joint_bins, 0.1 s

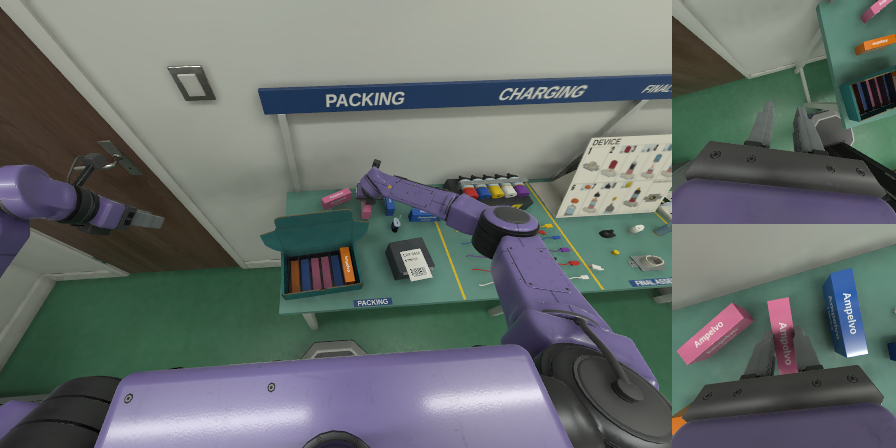R joints 70 26 87 67 35 65 41, 674 -159 70, 47 -4 -88, -8 -100 0, 29. L joints 143 105 50 120 58 97 -35, 447 417 303, 39 -18 -91, -42 -91 0, 30. Torso joints 840. Base. Camera 121 -4 743, 54 -3 -84, -6 -100 0

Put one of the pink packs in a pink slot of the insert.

134 134 127 140 128 136 128 68 128 128 128 128 128 128 128 81 128 128 128 128
